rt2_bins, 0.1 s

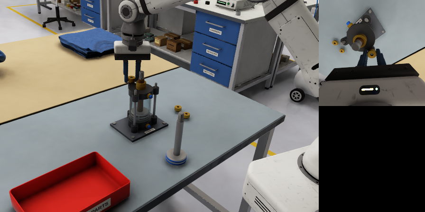R 565 378 162, 0 0 -100, 26 97 0, 25. Camera -327 716 611, 77 -39 -50, -41 -91 7

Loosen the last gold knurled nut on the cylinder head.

0 128 128 128 128 128 170 254
